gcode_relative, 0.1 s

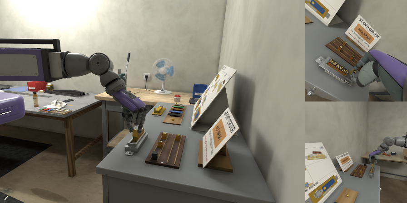R 641 187 1020, 0 -1 -100, 100 5 0, 0, tips 16 36 121, 16 62 122, 7 32 70, -8 28 64, -17 31 56. Base. Camera 870 -349 1260, -30 92 -24, 95 32 4

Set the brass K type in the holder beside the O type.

G91 G1 X-0.5 Y-0.1 Z-3.6 A0.0 B0.0 C0.4 S0.0
